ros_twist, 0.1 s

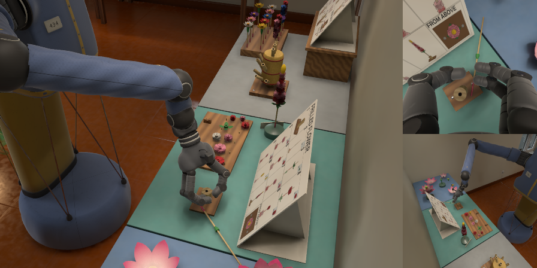R 883 -341 78, 47 -23 -86, -53 -84 -7, 15, tips 0 -19 159, 15 18 160, -15 18 160. Camera 1181 -1127 981, -31 72 -62, 92 40 1

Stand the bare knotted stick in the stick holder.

twist: {linear: {x: 0.019, y: -0.050, z: -0.054}, angular: {x: 0.48, y: 0.92, z: -0.20}}
gripper: {position: 0.015}
thumb: {thumb_x: 0.000, thumb_y: 0.000, thumb_z: 0.000}
index: {index_x: 0.000, index_y: 0.000, index_z: 0.000}
middle: {middle_x: 0.000, middle_y: 0.000, middle_z: 0.000}
